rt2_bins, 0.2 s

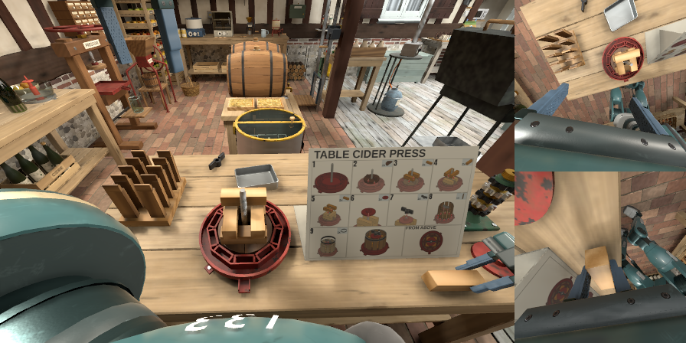R 521 -309 34, -26 46 -85, -87 -49 0, 34. L 334 363 466, 0 0 -100, 0 -100 0, 110. Base. Head 29 40. Camera 104 40 534, 67 37 -64, 48 -88 0

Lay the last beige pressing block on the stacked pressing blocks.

0 124 138 152 128 128 128 253 128 128 128 128 128 128 0 128 128 128 128 128
